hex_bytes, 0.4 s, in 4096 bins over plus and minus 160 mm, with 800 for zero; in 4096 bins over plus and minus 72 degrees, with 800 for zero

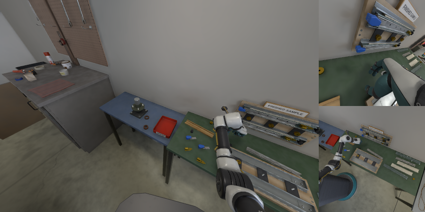R 489 608 440, -2 99 14, 99 0 14, 35, tips 15 22 124, 24 72 125, 6 72 126, -10 40 66, -21 39 59. Base. Camera 698, 0 64 77, 100 0 0

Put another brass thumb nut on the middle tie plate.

7ED7FB7F2800803800A448008008008008008008008008008008008008008008009FB70C8A8
